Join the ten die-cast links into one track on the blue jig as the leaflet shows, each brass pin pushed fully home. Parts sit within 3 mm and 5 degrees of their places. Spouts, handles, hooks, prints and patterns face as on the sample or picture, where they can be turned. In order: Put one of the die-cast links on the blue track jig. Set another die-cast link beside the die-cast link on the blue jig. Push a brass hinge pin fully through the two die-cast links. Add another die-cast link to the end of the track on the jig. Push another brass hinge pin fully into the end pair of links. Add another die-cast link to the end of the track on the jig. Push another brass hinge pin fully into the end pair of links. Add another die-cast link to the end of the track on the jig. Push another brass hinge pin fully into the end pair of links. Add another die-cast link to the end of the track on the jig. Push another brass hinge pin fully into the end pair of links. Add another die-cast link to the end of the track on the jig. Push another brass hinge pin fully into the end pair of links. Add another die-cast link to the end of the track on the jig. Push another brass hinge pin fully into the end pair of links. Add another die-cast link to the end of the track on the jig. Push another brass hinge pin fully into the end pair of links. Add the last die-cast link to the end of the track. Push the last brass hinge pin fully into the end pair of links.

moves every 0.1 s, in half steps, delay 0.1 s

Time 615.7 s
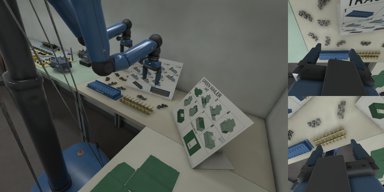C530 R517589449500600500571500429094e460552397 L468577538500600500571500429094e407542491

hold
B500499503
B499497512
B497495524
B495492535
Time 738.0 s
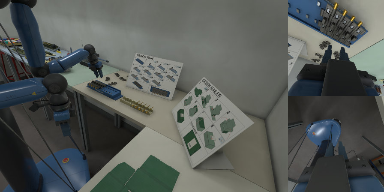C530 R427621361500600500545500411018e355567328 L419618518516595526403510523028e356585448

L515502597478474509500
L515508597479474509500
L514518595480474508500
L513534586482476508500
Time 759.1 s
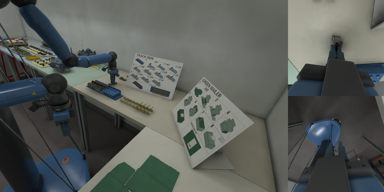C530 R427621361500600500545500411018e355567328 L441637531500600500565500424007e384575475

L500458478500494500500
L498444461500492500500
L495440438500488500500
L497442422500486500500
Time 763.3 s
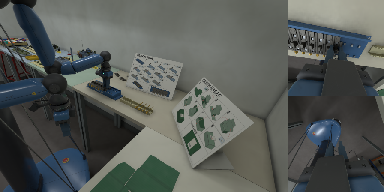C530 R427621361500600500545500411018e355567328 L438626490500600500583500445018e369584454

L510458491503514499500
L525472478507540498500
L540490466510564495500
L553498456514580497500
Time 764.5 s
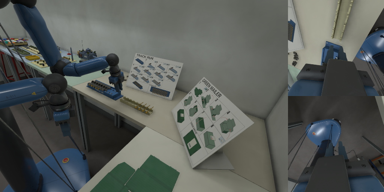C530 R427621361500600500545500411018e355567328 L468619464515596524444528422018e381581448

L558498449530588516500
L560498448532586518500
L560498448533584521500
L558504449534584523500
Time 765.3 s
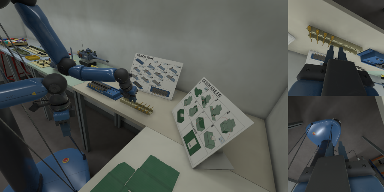C530 R427621361500600500545500411018e355567328 L494623442528586543410507543018e399573436

L511528489508518507500
L503514497
hold
hold
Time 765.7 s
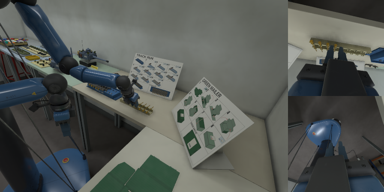C530 R427621361500600500545500411018e355567328 L497629439529585544417499555018e403570434

hold
L500508500
L503518499501500498500
L503522499
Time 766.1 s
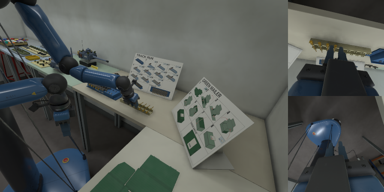C530 R427621361500600500545500411018e355567328 L497630439529585544416500555018e403570434

L500524500
L500520500
L500516500
L500510500
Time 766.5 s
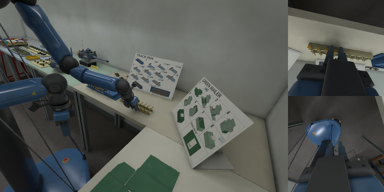C530 R427621361500600500545500411018e355567328 L497635439530585545416500555018e404570433

L500504500
hold
L500500500
L500500500500500500482
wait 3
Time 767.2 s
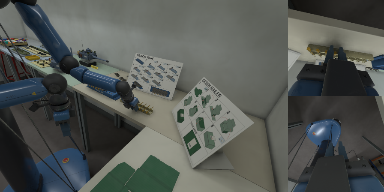C530 R427621361500600500545500411018e355567328 L497636439529585545416500555018e404569433

hold
hold
hold
hold
L500482500
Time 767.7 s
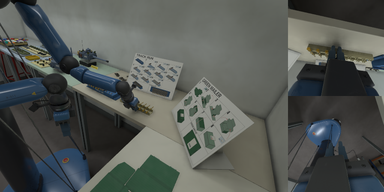C530 R427621361500600500545500411018e355567328 L497636439529585545416500555008e404569433

L497464501
L490452503
L479450505
L450466513
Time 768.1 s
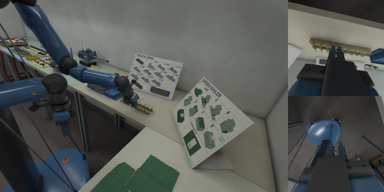C530 R427621361500600500545500411018e355567328 L496628439530585544417500555008e402571434

L422488520
L403498526
L394500527
L394502527
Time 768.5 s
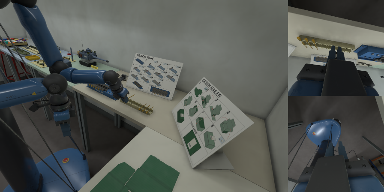C530 R427621361500600500545500411018e355567328 L478624444530585544417501555008e386579438

L394502527
L394502527
L394502527
L394502527
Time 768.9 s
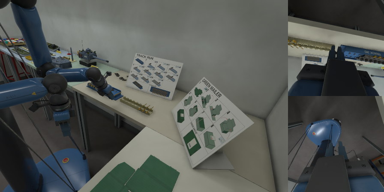C530 R427621361500600500545500411018e355567328 L454625449530585544417501555008e363585444

L394500527
L394500527
L398504528
L409514532
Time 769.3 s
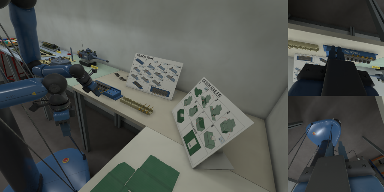C530 R427621361500600500545500411018e355567328 L431625455530585544417501555008e340584451

L423522535
L453524529
L480522520
L495512509
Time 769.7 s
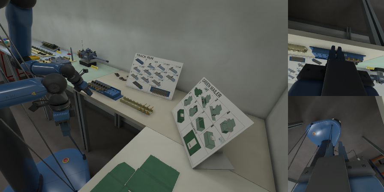C530 R427621361500600500545500411018e355567328 L417629462530585544416500555008e322579455

L499504502
hold
hold
L500508500502500501500
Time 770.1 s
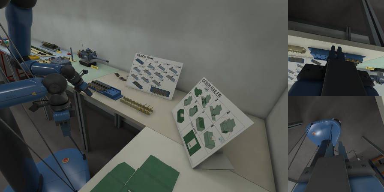C530 R427621361500600500545500411018e355567328 L416630463529585545416500555008e321578455

L502516501
L503512503
L504504506
L505500508
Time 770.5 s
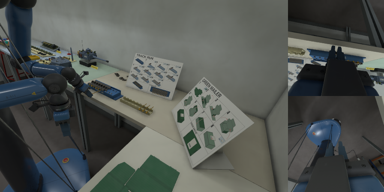C530 R427621361500600500545500411018e355567328 L417633463529584545416499555008e322578455

L508500512
L512498519
L516498525
L523498534
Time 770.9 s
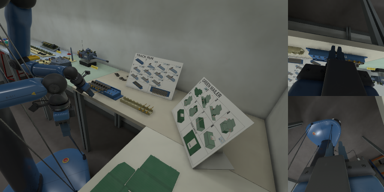C530 R427621361500600500545500411018e355567328 L419633466529585545417500555008e322579452

L527500542503498499500
L530500545
L530500545
L527498542
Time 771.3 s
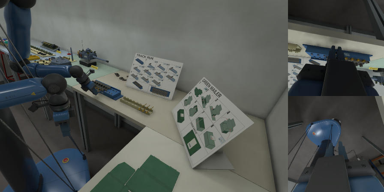C530 R427621361500600500545500411018e355567328 L424633474529585545416499555008e326580447

L525498537
L519498530
L515500523
L511500517
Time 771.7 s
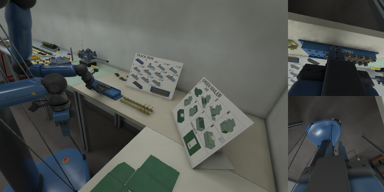C530 R427621361500600500545500411018e355567328 L428633480529585545416499555008e331582444

L507500511
hold
hold
hold
L502500505
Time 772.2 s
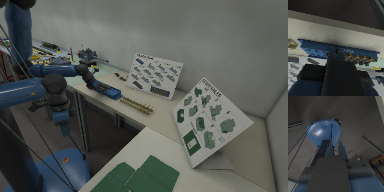C530 R427621361500600500545500411018e355567328 L428633481529584545416499555008e332582444

L501500503501500498510
L500500500501500498509
hold
hold
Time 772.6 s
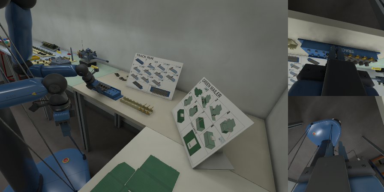C530 R427621361500600500545500411018e355567328 L428633481530584545416500555008e332582444

hold
hold
hold
hold
L496482494
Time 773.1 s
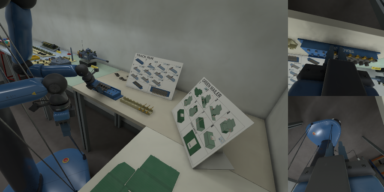C530 R427621361500600500545500411018e355567328 L428633481530584545416500555017e332582444

L492466488500500500511
L495462492
L499464497
L504464506
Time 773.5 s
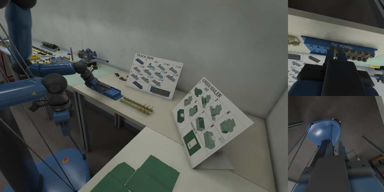C530 R427621361500600500545500411018e355567328 L427627479530584545416500555019e330582444

L507466511
L505480508
hold
hold
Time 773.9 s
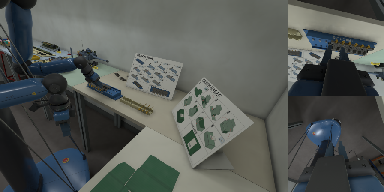C530 R427621361500600500545500411018e355567328 L428620481530584545416500555028e332582444

hold
B502500500
B507500500
B514499500
B522498500
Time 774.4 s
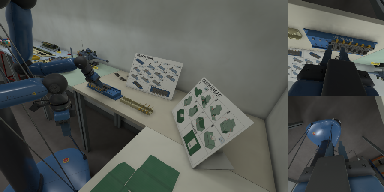C530 R428621362500600500545500411018e356567328 L429620481530584545416500555028e333582444

B528497500
L506502502 B534497500
B538497500
B540497500
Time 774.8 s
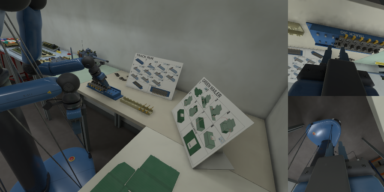C530 R439621366500600500545500411018e367567333 L440620486530584545416500555028e344582449

B541497501
B542497501
B541497500
B538497500
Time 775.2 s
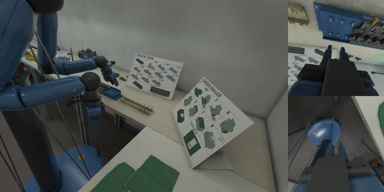C530 R456621373500600500545500411018e384567340 L457620493530584545416500554028e361582456

B534497500
L498498499 B529498500
B523499500
B517499500
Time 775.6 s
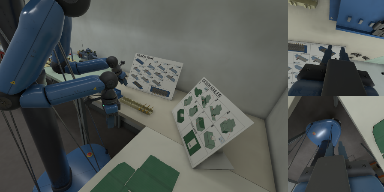C530 R471621379500600500545500411018e398567346 L472621499529584545416500555028e376582462

B510499500
hold
hold
hold
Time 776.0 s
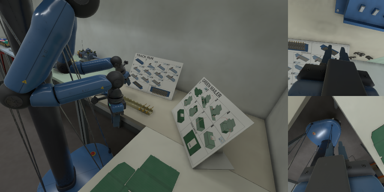C530 R476621382500600500545500411018e403567348 L477621501529584545416500554028e381582464

hold
hold
hold
L499490502
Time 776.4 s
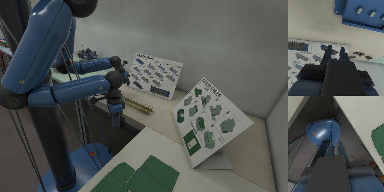C530 R475621381500600500545500411018e403567347 L476620501530584545416500555028e380582463

L496474505498496499500
L485456516493488495500
L475444533486478493500
L464440551478466490500
